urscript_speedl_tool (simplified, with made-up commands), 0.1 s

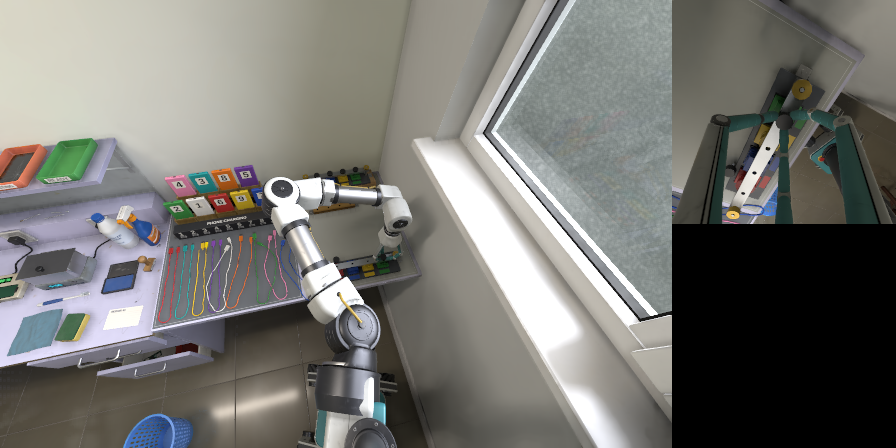R 193 935 462, 1 100 0, 15 0 -99, 20, tips 0 -16 199, 14 8 199, -15 9 199. Base. Head -84 56. Camera 999, 0 83 55, 100 0 0

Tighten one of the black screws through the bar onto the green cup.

speedl(in_tool([0.000, 0.000, 0.000, 0.00, -0.04, 0.03]), a=5)
rq_move(247)
set_thumb([0.000, 0.000, 0.000])
set_index([0.000, 0.000, 0.000])
set_middle([0.000, 0.000, 0.000])
set_base([0.000, 0.000, 0.00])
set_head([0.00, 0.00])
